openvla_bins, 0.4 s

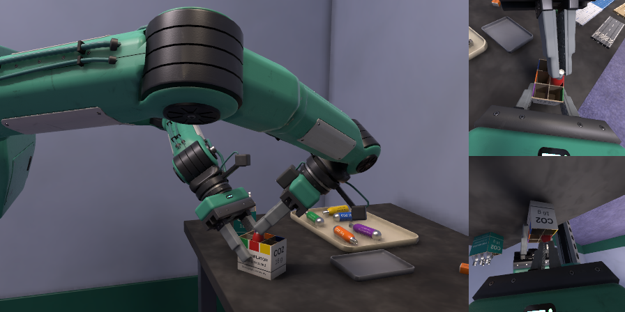R 52 124 789, -68 67 29, -24 17 -96, 8. L 36 175 820, 55 77 -32, -63 13 -77, 49. Camera 344, 0 -99 -17

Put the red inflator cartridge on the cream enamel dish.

128 100 123 128 128 128 0 128 128 128 128 128 128 104
